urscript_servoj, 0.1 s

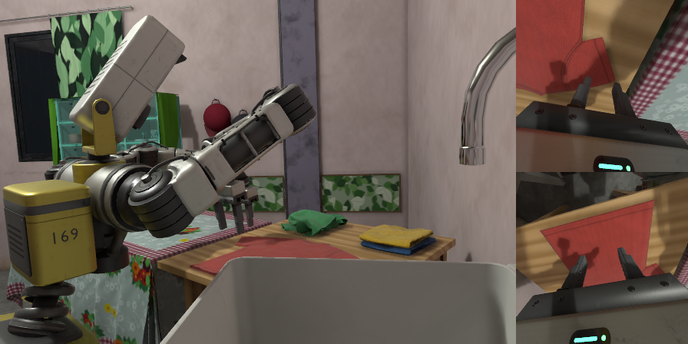R joints 122 16 -108 113 -74 72 -92, 366 -11 132, 17 0 -99, -5 100 -1, 56. L joints 97 27 -104 63 96 -78 39, 595 194 67, 12 0 -99, -6 100 0, 39. Torso joints 236. Base. Camera -309 -838 400, 68 72 -12, 72 -69 -5
servoj([2.1234, 0.2818, -1.8844, 1.9642, -1.2911, 1.2522, -1.6120]) # right
rq_move(125) # right
servoj([1.6994, 0.4717, -1.8070, 1.0997, 1.6802, -1.3693, 0.6723]) # left
rq_move(165) # left
set_torso([0.236])
set_base([0.000, 0.000, 0.0000])

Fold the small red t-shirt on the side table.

servoj([2.1056, 0.1753, -1.8973, 1.9314, -1.3249, 1.2081, -1.5352]) # right
rq_move(137) # right
set_base([0.000, 0.000, -0.0003])
